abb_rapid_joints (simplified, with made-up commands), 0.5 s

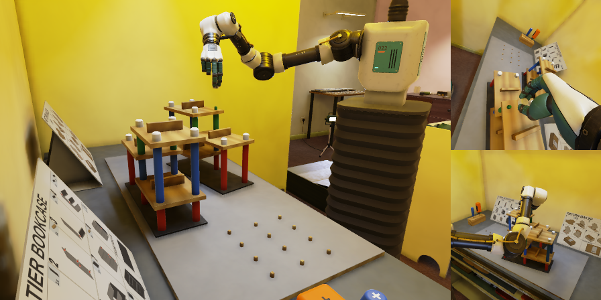R joints 36 67 89 90 -95 -33, 448 -502 360, 0 0 -100, 76 65 0, 12, tips 16 33 125, 24 58 125, 6 62 127, -10 43 56, -22 42 51. Torso joints 447. Base. Camera 1352 179 450, -78 -55 -30, -58 82 1
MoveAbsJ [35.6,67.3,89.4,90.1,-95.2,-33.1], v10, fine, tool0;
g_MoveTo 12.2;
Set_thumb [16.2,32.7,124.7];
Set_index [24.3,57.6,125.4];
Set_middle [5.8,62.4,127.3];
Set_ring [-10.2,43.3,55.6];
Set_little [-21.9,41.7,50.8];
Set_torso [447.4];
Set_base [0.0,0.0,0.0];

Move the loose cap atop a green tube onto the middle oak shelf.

MoveAbsJ [34.6,67.4,89.1,90.2,-94.3,-33.7], v10, fine, tool0;
g_MoveTo 0.0;
Set_thumb [17.2,54.9,115.8];
Set_index [22.2,47.6,121.4];
Set_middle [5.7,48.3,120.1];
Set_ring [-10.2,43.2,56.6];
Set_little [-20.9,41.7,51.8];
